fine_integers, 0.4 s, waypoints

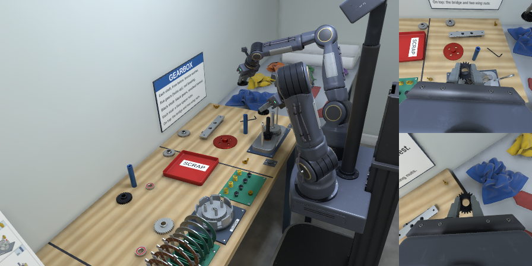R 585 -342 187, 49 -27 -83, -49 -87 0, 25. L 349 -43 202, 74 -10 -67, -14 -99 0, 24. Base. Camera -96 1165 860, 47 -71 -52, -86 -51 -9
58450,-34175,18733,27780,-7249,8471,2493,34947,-4304,20220,28154,-2013,12519,2443,0,0,0

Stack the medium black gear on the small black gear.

58493,-34104,18803,27779,-7240,8427,127,33642,-6883,17877,28094,-2138,12519,5,-16,28,1
